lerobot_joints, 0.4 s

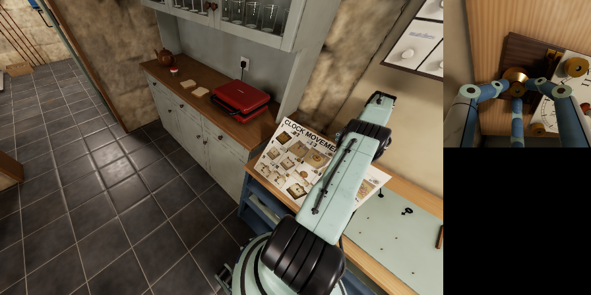R joints 83 75 27 8 79 -152, 70 -705 892, 1 3 -100, 38 92 3, 31, tips 0 -23 146, 20 12 146, -21 12 147. Torso joints 281. Base. Camera 32 160 1529, 51 -42 -75, -64 -77 0
{"j1.pos": 82.9, "j2.pos": 74.9, "j3.pos": 26.9, "j4.pos": 8.3, "j5.pos": 79.0, "j6.pos": -152.1, "grip.pos": 22, "thumb_x.pos": 0.0, "thumb_y.pos": -23.2, "thumb_z.pos": 146.1, "index_x.pos": 20.4, "index_y.pos": 11.7, "index_z.pos": 146.2, "middle_x.pos": -20.7, "middle_y.pos": 12.1, "middle_z.pos": 146.9, "t1.pos": 281.0, "forward.pos": 0.0, "left.pos": 0.0, "turn_left.pos": 0.0}

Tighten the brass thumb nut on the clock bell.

{"j1.pos": 82.9, "j2.pos": 74.7, "j3.pos": 27.7, "j4.pos": 8.4, "j5.pos": 78.4, "j6.pos": -168.1, "grip.pos": 22, "thumb_x.pos": 0.0, "thumb_y.pos": -23.3, "thumb_z.pos": 146.1, "index_x.pos": 20.6, "index_y.pos": 11.5, "index_z.pos": 146.2, "middle_x.pos": -20.6, "middle_y.pos": 12.1, "middle_z.pos": 147.0, "t1.pos": 281.0, "forward.pos": 0.0, "left.pos": 0.0, "turn_left.pos": 0.0}
